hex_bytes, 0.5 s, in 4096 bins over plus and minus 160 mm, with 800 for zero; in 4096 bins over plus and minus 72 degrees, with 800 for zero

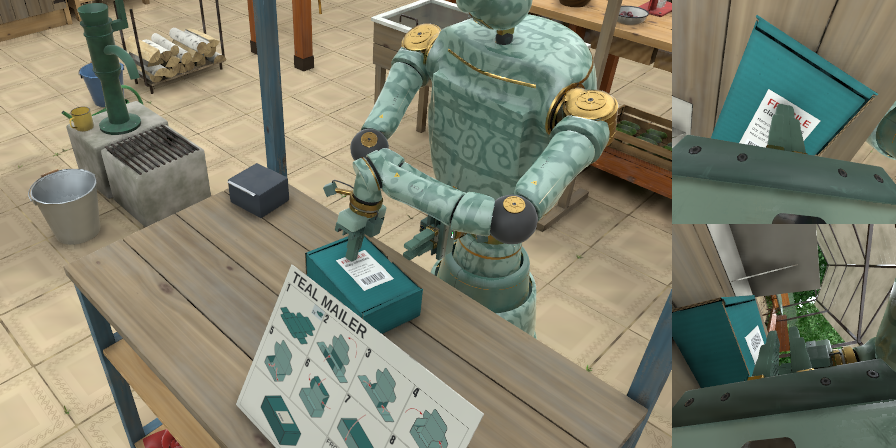R 150 862 1038, -75 -2 -66, 2 -100 1, 14. L 28 907 1079, -20 98 -6, 65 18 74, 0. Base. Camera 1001, 0 61 80, 100 1 0

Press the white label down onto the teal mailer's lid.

8038E6736800800800DEB64A788834800800800FFC800800800
